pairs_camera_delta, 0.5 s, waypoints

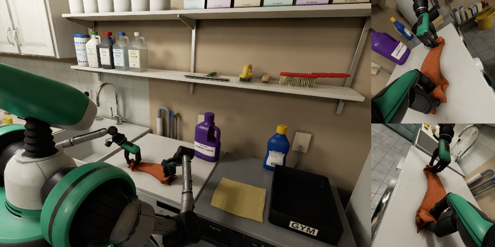R -87 277 1031, -5 92 39, -63 -33 70, 9, tips 15 29 125, 21 52 126, 4 54 125, -13 49 122, -28 51 110. L -292 228 1135, -2 92 38, -100 -5 6, 11, tips 14 -29 125, 21 -55 125, 4 -53 126, -13 -48 122, -28 -51 110. Base. Camera 1510, 3 -93 -37

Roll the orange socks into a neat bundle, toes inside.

R: position x=-1 y=+4 z=+3 rotation rx=-0.3 ry=-0.1 rz=+0.1 grip=-9 thumb thumb_x=+3 thumb_y=+31 thumb_z=-11 index index_x=-2 index_y=-16 index_z=-7 middle middle_x=+1 middle_y=-9 middle_z=-3 ring ring_x=+0 ring_y=-2 ring_z=-1 little little_x=+0 little_y=-1 little_z=+0 | L: position x=+2 y=+4 z=+1 rotation rx=-0.2 ry=-0.1 rz=+0.3 grip=-11 thumb thumb_x=+7 thumb_y=-49 thumb_z=-27 index index_x=-2 index_y=+24 index_z=-11 middle middle_x=+1 middle_y=+14 middle_z=-8 ring ring_x=+0 ring_y=+0 ring_z=+0 little little_x=+0 little_y=+0 little_z=+0 | base forward=+0 left=+0 turn_left=+0.0
